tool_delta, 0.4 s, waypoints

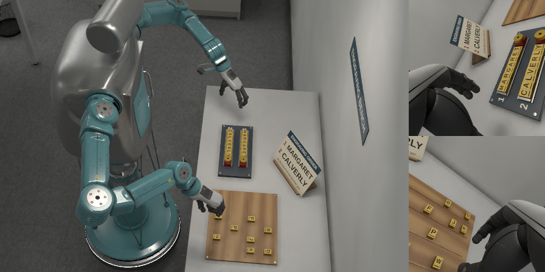R 22 1470 894, 0 100 0, 95 0 -32, 21, tips 15 22 124, 15 72 126, 6 43 74. L 112 1514 1452, 1 100 0, -79 0 62, 89, tips 15 5 125, 24 -99 126, 6 -99 126. Base. Camera 2446, 0 77 64, 100 0 0

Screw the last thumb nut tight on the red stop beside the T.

R500500500500500500499t500500500i500499500m500500500 L435571477500500446501t500500500i500499500m500500500 B500500500
